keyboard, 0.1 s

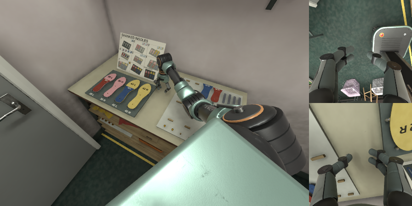R 58 610 604, 1 100 1, -74 0 67, 38, tips 0 -28 145, 12 27 147, -12 27 147. L -328 738 -120, -9 99 -10, 86 12 49, 30, tips 0 24 145, 12 -23 147, -12 -23 147. Base. Head -36 52. Camera 1513, 0 79 62, 100 0 0

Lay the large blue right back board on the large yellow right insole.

B -9 -4 -0.4
